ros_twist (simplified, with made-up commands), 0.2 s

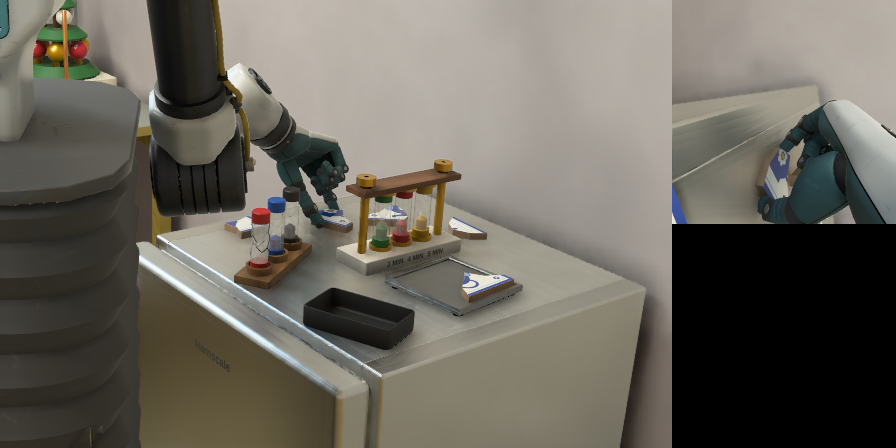R 493 -402 745, -23 -47 -85, 90 -45 0, 33, tips 15 12 124, 15 76 126, 6 44 74, -10 40 66, -22 39 59. Base. Camera -928 -201 1251, 93 -14 -34, -13 -99 5

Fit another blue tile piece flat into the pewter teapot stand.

twist: {linear: {x: -0.010, y: 0.002, z: 0.122}, angular: {x: 0.04, y: -0.02, z: -0.04}}
gripper: {position: 0.016}
thumb: {thumb_x: 0.003, thumb_y: 0.047, thumb_z: -0.005}
index: {index_x: 0.003, index_y: -0.046, index_z: -0.009}
middle: {middle_x: 0.000, middle_y: 0.000, middle_z: -0.016}
ring: {ring_x: 0.000, ring_y: 0.000, ring_z: -0.016}
little: {little_x: 0.004, little_y: 0.005, little_z: -0.015}
cmd_vel: {linear: {x: 0.000, y: 0.000}, angular: {z: 0.00}}
